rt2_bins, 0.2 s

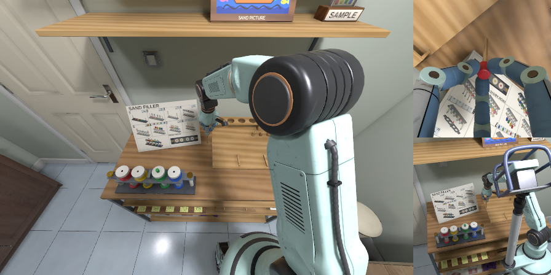R 529 201 252, 11 -2 -99, -38 93 -6, 12, tips 0 -12 147, 13 8 147, -13 7 146. Base. Head 0 50. Camera 45 210 768, 64 0 -76, 0 -100 0

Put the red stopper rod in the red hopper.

0 110 168 134 128 129 132 255 128 128 128 128 128 128 128 128 128 128 128 128 128 128
